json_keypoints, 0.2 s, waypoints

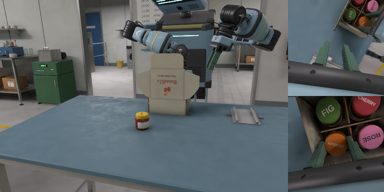R 511 33 64, 34 0 -94, 1 -100 0, 48. L 592 173 220, 9 -35 -93, -96 -27 1, 30. Base. Camera 1516 198 355, -91 -31 -28, -31 95 -3
{"right": {"points": [470.8, 33.4, 177.0, 511.3, 67.2, 64.0, 511.6, -0.6, 64.1]}, "left": {"points": [581.5, 215.1, 331.8, 568.6, 166.6, 220.1, 616.3, 180.0, 219.7]}, "base": [0.0, 0.0, 0.000]}

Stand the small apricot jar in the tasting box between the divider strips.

{"right": {"points": [470.5, 33.8, 176.4, 510.9, 75.2, 63.5, 511.4, -7.6, 63.6]}, "left": {"points": [607.3, 197.8, 343.2, 587.2, 149.8, 232.3, 636.6, 154.1, 232.5]}}
